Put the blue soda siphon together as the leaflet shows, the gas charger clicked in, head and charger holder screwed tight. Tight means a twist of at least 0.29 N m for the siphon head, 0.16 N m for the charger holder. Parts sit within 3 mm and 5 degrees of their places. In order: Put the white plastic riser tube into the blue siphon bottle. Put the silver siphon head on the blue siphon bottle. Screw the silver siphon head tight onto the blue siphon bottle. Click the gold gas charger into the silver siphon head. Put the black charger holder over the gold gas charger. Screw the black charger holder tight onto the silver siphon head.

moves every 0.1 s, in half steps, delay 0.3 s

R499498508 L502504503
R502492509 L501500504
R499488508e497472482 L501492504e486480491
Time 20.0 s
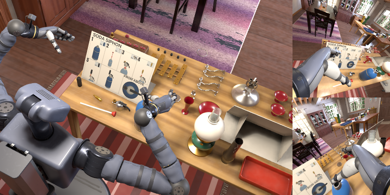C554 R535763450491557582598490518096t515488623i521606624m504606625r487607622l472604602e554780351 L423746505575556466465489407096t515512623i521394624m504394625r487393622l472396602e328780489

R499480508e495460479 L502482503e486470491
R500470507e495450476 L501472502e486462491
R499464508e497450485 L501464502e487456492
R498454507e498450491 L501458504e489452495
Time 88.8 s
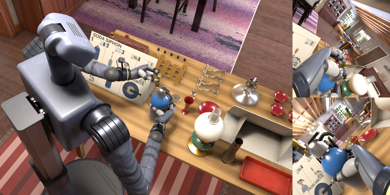C554 R543811472467513593594499533094t517489624i522599625m504599626r488597622l473593608e514785347 L534770480588510454455492411013t516468625i524441625m506441625r489457556l478458551e407770508

hold
Rt494533504r500496501l500501500 L502502504509500501500e500500500
L502500504515500502500e499504495
L501502503511500502500
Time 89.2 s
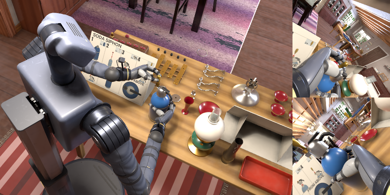C554 R543811472467513593594499533094t517489624i522599625m504599626r488597622l473593608e514785347 L534770480588510454455492411013t515468625i524441625m506440625r489457556l478458551e407770508

Rl499499501 Le499504495
hold
hold
Rt494533504r500496500l500501500 L503504502498500503500
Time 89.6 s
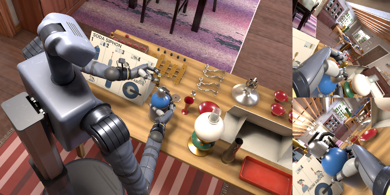C554 R543811472467513593594499533094t517489624i522599625m504599626r488598622l473594607e514785347 L534770481588514455455498411013t515468625i524441625m506440625r489457556l478458551e406772506

Rl501500500 L502504501498500508500e505494507
Le503500499
Rt493533504l499498501
L502504504
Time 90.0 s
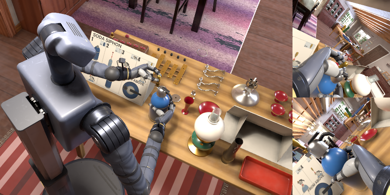C554 R543811472467513593594499534094t516489624i522599625m504599626r488598622l473594607e514785347 L534770480588517455455496411013t515468625i524441625m506440625r489457556l478458551e407772506

L502506504
R501516503
hold
hold
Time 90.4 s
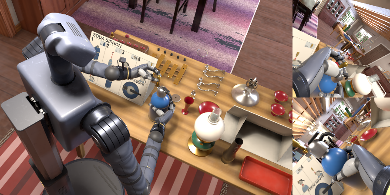C554 R543811472467513593594499534095t516489623i522599625m504599625r488598622l472594607e514785347 L534770480588517455455496411013t515468625i524441625m506440625r489457556l478458551e407772505

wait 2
Rr500495501l501498501 L502506504
L502510504
L502512504
L501514503
Rr500496500l500499500 L502516504
L502516504
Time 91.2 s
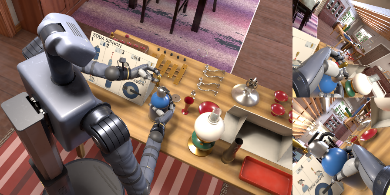C554 R543811472467513593594499534095t516489623i522599625m504599625r488598622l473594607e514785347 L534771480588517455455496411013t515468625i524441625m506440625r489457556l478458551e406773505

Rl501500500 L502514504e498506492
Rt493533504r500495501l501499501 L501512503e497508489
Le499504495
Rl500501500
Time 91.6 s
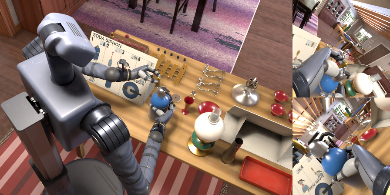C554 R543811472467513593594499534095t516489623i522599625m504599625r488598622l473594607e514785347 L534773480588517455455496411013t515468625i524441625m506440625r489457556l478458551e406774503

hold
hold
Rt493532503r500496501l499498501 L502508504t501492498i499505499m500503499
Lt499500500i500501500m500501500
L502506504t500502500i500498500m500498500
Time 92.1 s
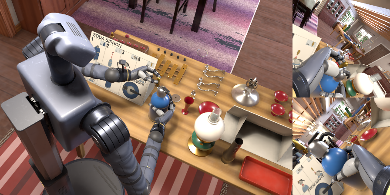C554 R543811472467513593594499534094t516490624i522599625m504599625r488598622l473594607e514785347 L534773480588516455455496411014t516469625i524440626m507440625r489457556l478458551e405775501

L500504504t500503500i500497500m500497500
L494504506t500503500i500496500m500496500
L487502511t500507500i500492500m500492500r500501502l500501501
L464506523498498503500t500514500i500485500m500485500r500502506l501502505
L441512535499496509500t499514500i499484500m500484500r500501504l501501503
L425522542500492516500r500501503l501502505e432452534
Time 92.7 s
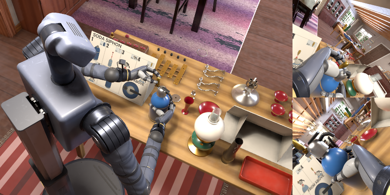C554 R543811472467513593594499534094t516490624i522599625m504599625r488598622l473594607e514785347 L533773481588517455455496411020t516472625i524437626m507436625r489457556l478458551e403774502

Rt493532503i499480501l501499500 L418530545500488523500r500501505l500500503e434442538
L423536541501486531500l500500502
L430538538502484533500r500500504l500500502
L432538534500484532500
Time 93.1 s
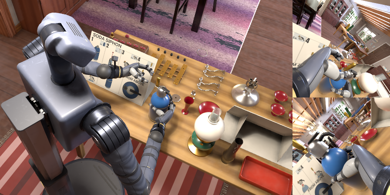C554 R543811472467513593594499534094t516490624i522599625m504599625r488598622l473594607e514785347 L517777489588527461462491408051t515486625i524420626m507420626r490460561l478460556e389766507

L433538533500484532500
L434540534502484533500r500500501l501500501e472454521
L435540536502484533500e477454519
L435538536502484533500e478458515
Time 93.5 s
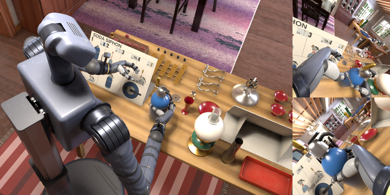C554 R543811472467513593594500534094t516490624i522599625m504599625r488598622l474594607e514785347 L502784496584545470474484405052t515487625i524420626m507419625r490460565l478460558e379756511

L434538534502484533500l500501501e481462512
L433538533500484532500
L433536533500484532500
L434534531502484533500
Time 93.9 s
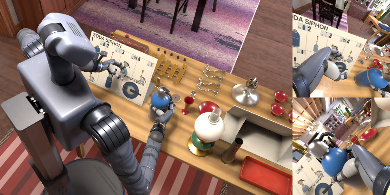C554 R543811472467513593594500534094t516490624i522599625m504599625r488598622l474594607e515785347 L485794504572567481493480402052t515487625i524420626m507419625r490460566l479460559e374747514

L434534531502484533500l501500500
L432532530502484533500
L430530529502484533500
L431530527502484533500
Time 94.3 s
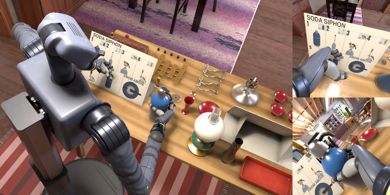C554 R543811472467513593594500534094t516490624i522599625m504599625r488598622l474594607e515785347 L471800509558581488508480402052t515487625i524420626m507419625r490460566l478461560e371741515

L431530527502484533500
L429528526502484533500
L428526525502482533500
L428528525502482533500
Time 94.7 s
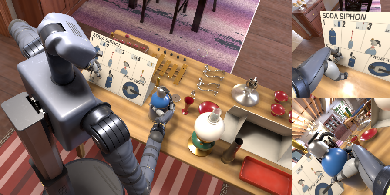C554 R543811472467513593594500534094t516490624i522599625m504599625r488598622l474594607e515785347 L452807515534594495526485405052t515487625i524420626m507419625r490460566l479461560e369738516

L430532525502484533500
L437544521502486529500
Rm500489499r500497500l501499501 L448554518500488523500e504508500
L470552513501492514500
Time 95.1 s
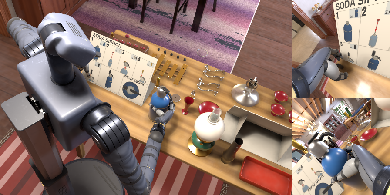C554 R543811472467513593594500534094t516490624i522599625m504599625r488598622l474594607e515785347 L437812520514599499539493408052t515487625i524420626m507419625r490460566l479461560e368736515

L493540505
L502524501
hold
hold
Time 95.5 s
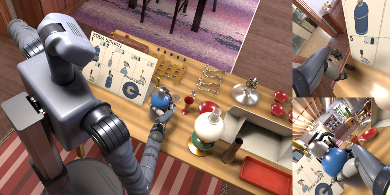C554 R543811472467513593594500534094t516490624i522599625m505599625r488598622l475594607e515785347 L427822522500600499547500412052t515487625i524420626m507419625r490460566l479461560e369740515

hold
L502526504t500492500i500509500m500509500
L503550506t500488500i500512500m500512500
L502548504500502500500t500488500i500513500m500512500
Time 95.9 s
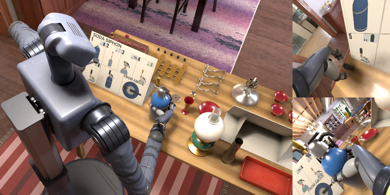C554 R543811472467513593594500534094t516490624i522599625m505599625r488598622l475594607e515785347 L427824522500600500547500411052t515487625i524420626m507419626r490460566l479461560e369741514

L502532501t500488500i500514500m500513500
L502516501t500488500i500507500m500511500
Lt500495499i500507499m500506499
Lt501493497
